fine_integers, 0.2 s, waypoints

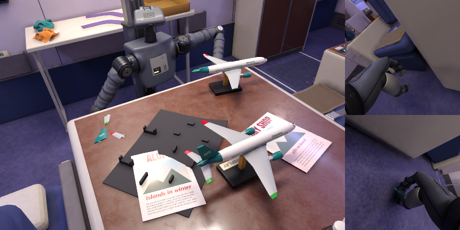R 157 -465 18, -19 -20 -96, 63 -77 4, 21, tips 15 29 125, 24 65 127, 6 64 126, -10 40 66, -22 39 60. L 402 405 448, 15 8 -99, -87 -47 -17, 30, tips 15 -24 124, 24 -69 125, 6 -69 125, -10 -40 66, -21 -39 59. Base. Camera 1355 -762 1444, -65 44 -62, 60 80 -7
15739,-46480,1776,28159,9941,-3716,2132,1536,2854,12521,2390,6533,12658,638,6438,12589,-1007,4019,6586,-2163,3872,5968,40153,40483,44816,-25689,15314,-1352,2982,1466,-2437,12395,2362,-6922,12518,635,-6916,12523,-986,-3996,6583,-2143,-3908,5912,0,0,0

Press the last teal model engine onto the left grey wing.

15583,-46297,1556,28211,10002,-3773,632,1536,3154,12421,2390,6033,12558,638,6238,12489,-1019,4036,6559,-2109,3885,5891,40160,40466,44828,-25686,15313,-1347,2990,1483,-2444,12396,2393,-6866,12586,632,-6917,12558,-996,-4026,6594,-2109,-3915,5897,-2,0,-3
